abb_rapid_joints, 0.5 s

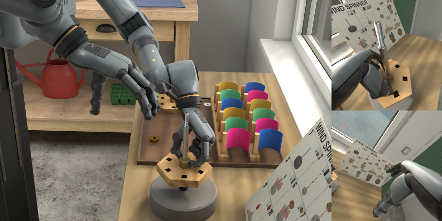R joints 53 124 -59 134 -108 30 -131, 466 -295 379, 22 1 -98, 97 6 22, 96, tips 17 -13 122, 29 106 123, 6 107 125, -18 107 121. L joints 24 27 -54 99 27 -51 57, 516 -53 119, -20 -42 -89, -96 26 10, 11, tips 17 -26 108, 25 -63 110, 6 -45 64, -14 -42 56. Torso joints 780. Base. Camera 828 -1047 812, -31 83 -47, 93 36 2
T_ROB_R: MoveAbsJ [53.0,123.6,-58.8,134.3,-107.8,29.6,-131.4], vmax, fine, tool0;
T_ROB_R: g_MoveTo 96.0;
T_ROB_R: Set_thumb [16.9,-12.8,121.9];
T_ROB_R: Set_index [29.1,106.0,123.5];
T_ROB_R: Set_middle [5.6,107.0,124.6];
T_ROB_R: Set_ring [-18.0,106.8,121.1];
T_ROB_L: MoveAbsJ [24.5,26.8,-54.2,99.2,27.4,-51.1,57.2], vmax, fine, tool0;
T_ROB_L: g_MoveTo 11.3;
T_ROB_L: Set_thumb [16.8,-26.4,108.2];
T_ROB_L: Set_index [25.4,-63.4,109.9];
T_ROB_L: Set_middle [5.6,-45.1,63.7];
T_ROB_L: Set_ring [-13.5,-42.5,56.3];
Set_torso [779.6];
Set_base [0.0,0.0,0.0];

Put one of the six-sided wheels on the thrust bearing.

T_ROB_R: MoveAbsJ [52.9,123.4,-58.8,134.2,-107.8,29.6,-131.4], vmax, fine, tool0;
T_ROB_R: Set_thumb [16.8,-12.7,121.9];
T_ROB_R: Set_index [29.1,105.9,123.5];
T_ROB_L: MoveAbsJ [24.1,26.0,-54.7,97.0,26.8,-49.3,56.8], vmax, fine, tool0;
T_ROB_L: g_MoveTo 12.6;
T_ROB_L: Set_thumb [16.8,-25.3,108.2];
T_ROB_L: Set_index [25.4,-64.4,109.8];
T_ROB_L: Set_middle [5.6,-44.6,64.1];
T_ROB_L: Set_ring [-13.3,-41.7,57.0];
Set_base [-0.1,0.0,0.0];
